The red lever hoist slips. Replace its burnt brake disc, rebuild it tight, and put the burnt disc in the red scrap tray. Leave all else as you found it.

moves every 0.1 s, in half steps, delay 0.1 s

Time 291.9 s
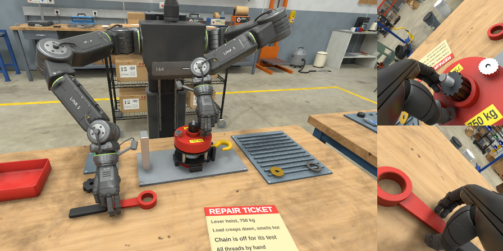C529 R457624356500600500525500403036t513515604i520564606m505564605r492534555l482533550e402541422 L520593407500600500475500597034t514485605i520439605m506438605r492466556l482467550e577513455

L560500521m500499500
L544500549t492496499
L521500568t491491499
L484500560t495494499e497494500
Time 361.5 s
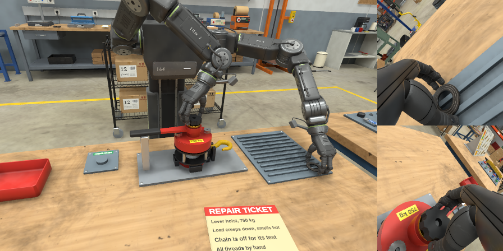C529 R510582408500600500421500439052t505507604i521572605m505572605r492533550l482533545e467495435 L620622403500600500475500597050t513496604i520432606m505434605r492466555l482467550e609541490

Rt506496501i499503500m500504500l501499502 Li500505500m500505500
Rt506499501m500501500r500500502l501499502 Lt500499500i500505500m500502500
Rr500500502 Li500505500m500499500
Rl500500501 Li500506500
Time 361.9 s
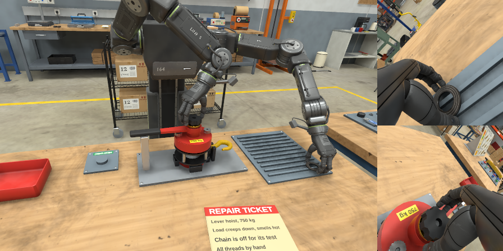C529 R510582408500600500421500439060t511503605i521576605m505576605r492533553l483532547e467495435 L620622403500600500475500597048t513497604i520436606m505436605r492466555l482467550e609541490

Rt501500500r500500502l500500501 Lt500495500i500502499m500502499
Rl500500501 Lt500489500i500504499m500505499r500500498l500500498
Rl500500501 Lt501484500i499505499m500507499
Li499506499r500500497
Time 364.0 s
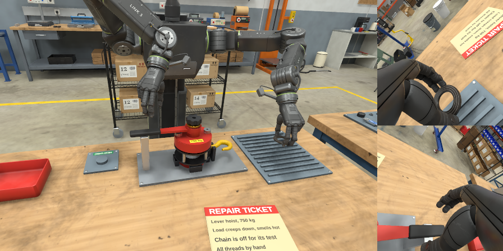C529 R476570399500600500475500403060t512503605i520575605m505576605r492533555l482533550e415486436 L578591401501600500488500599045t513495605i520437606m505437605r491466548l482466543e608527489

R399504478499452501500e324602520 L377442498500512500500
R399502478499450501500e333612539 L377442498500512500500
R401504477499450501500e346622554 L377442498500512500500
R402504478500450500500e364624567 L377442498501512501500
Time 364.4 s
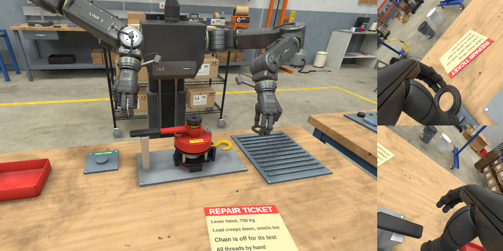C529 R459571395500600500503500400060t512503605i520575605m505576605r492533555l482533550e386504441 L558582400501600500495500600045t513495605i520437606m505437605r492465547l482465543e603521480

R403504477500452500500e385626572 L380442499501512501500
R405502479500454500500e412614572 L385444499499512501500
R417502481499460501500e435596562 L402452500499510501500
R436500486497468500500 L423462502499508501500
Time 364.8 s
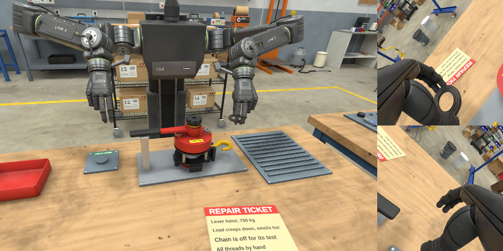C529 R443572391500600501530501405060t512503605i520575605m505576605r492533555l482533550e369523453 L538573400501600500501500600045t513495605i520437606m505437605r492465547l482465543e595515471

R461500492499480501500 L456478502
hold
hold
hold
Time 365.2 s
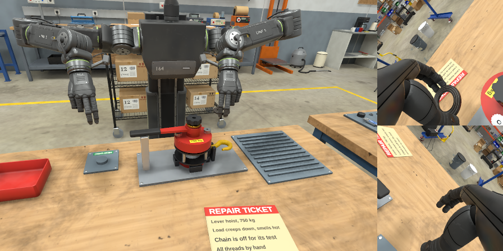C529 R437572390500600500541500409060t512503605i520575605m505576605r492533555l482533550e367528457 L530569400501600500504500600045t513495605i520437606m505437605r492465547l482465543e592513468

hold
L500498503
hold
hold
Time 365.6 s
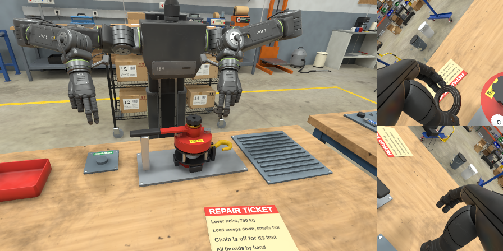C529 R437572390500600500541500409060t512503605i520575605m505576605r492533555l482533550e367528457 L530569400500600500504500600045t513495605i520437606m505437605r492465547l482465543e592513468

R506498503 L504498502
hold
hold
hold
hold
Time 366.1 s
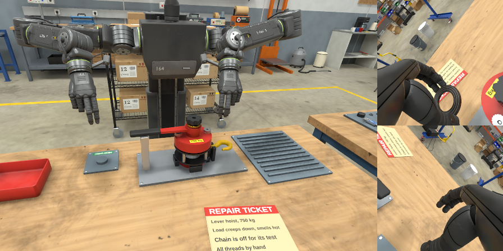C529 R437572390500600500541500409060t512503605i520575605m505576605r492533555l482533550e367528456 L530569399500600500504500600045t513495605i520437606m505437605r492465547l482465543e592513468

B500499499
B502494494
B504485485
B507475475
B509465464
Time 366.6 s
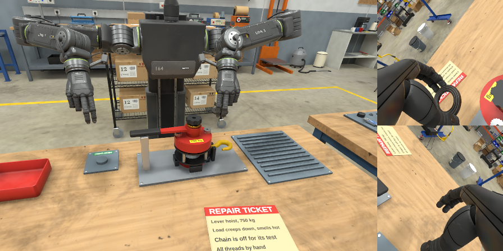C529 R431571390499600500539500408060t512503605i520575605m505576605r492533555l482533550e360528458 L525569397500600499507501600045t513495605i520438606m505437605r492465547l482465543e585513461

B511456455
B513448448
B514442442
L498498504 B515437437
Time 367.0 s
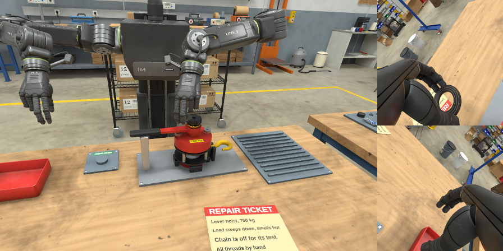C529 R396572388500600500526500403060t512503605i520575605m505576605r492533555l482533550e333528467 L490569383500600500520500598045t513495605i520437606m505437605r492465547l482465543e557513437

B515434434
B515433433
B515434433
B515437436
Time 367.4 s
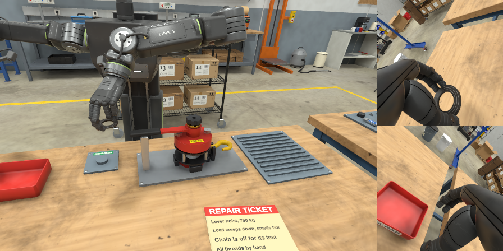C529 R341572396500600500505500400060t512503605i520575605m505576605r492533555l482533550e300528484 L432569372500600500540500592045t513495605i520437606m505437605r492465547l482465543e515513413

B514441440
B513447446
B511454454
B509463463
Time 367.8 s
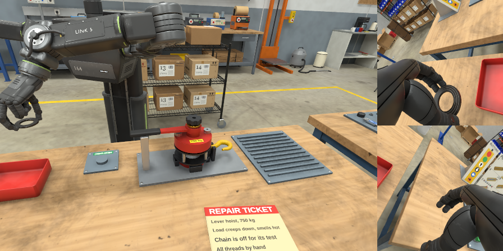C529 R307572408500600500491500400060t512503605i520575605m505576605r492533555l482533550e276528503 L393569371500600500553500585045t513495605i520437606m505437605r492465547l482465543e477513399

B507473472
B505483482
hold
hold
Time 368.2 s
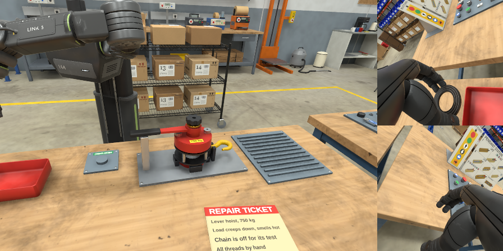C529 R290572416500600500484500401060t512503605i520575605m505576605r492533555l482533550e268527510 L373569373500600499559500581045t513495605i520437606m505437605r492465547l482465543e463513396

hold
hold
hold
hold
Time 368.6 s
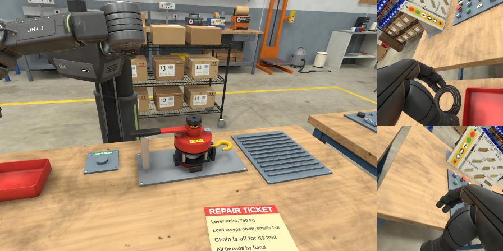C529 R291572416500600500484500401060t512503605i520575605m505576605r492533555l482533550e268528510 L374569373500600500559500581045t513495605i520437606m505437605r492465547l482465543e463513395

hold
hold
L504504502
L504528502t502485499r500499500
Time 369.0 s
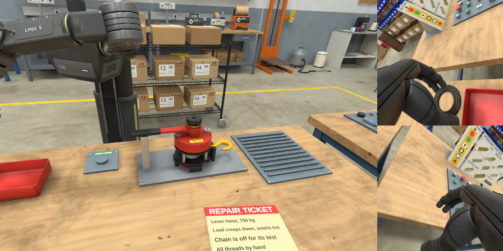C529 R290572416500600500484500401060t512503605i520575605m505576605r492533555l482533550e268528510 L374569373500600499559500581045t513495605i520437606m505437605r492465547l482465543e463513395

L504560502
L506598503
L507622505501500501500e491560484
L507636505
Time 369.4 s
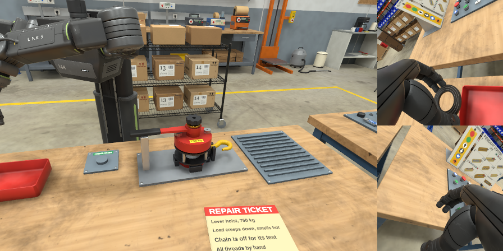C529 R290572416500600500484500401060t512503605i520575605m505576605r492533555l482533550e268528510 L374580373500600500559500581045t514495605i520437606m505437605r492464547l482465543e462520393

L507638505501502501500
L507628505
Re500496497 L507616505e485568492
L506602503
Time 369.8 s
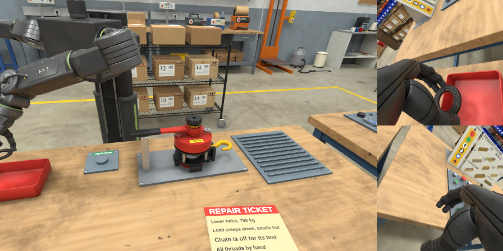C529 R290572416500600500484500401060t512503605i520575605m505576605r492533555l482533550e268528510 L375602373500600501559499581045t514495605i520437606m505437605r492464547l482465543e460532391

L504592502t499485499
L501578501
L501566501
L503550503
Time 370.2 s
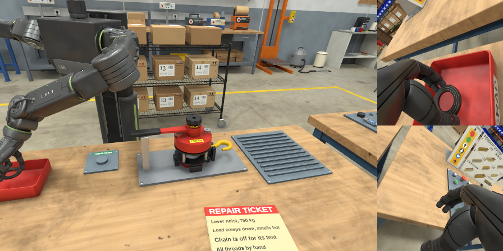C529 R290572416500600500484500401060t512503605i520575605m505576605r492533555l482533550e268528510 L375617373500600501559499581045t513495604i520437606m505437605r492464547l482465543e457541391

L503536503
L503520500
L503510500
hold
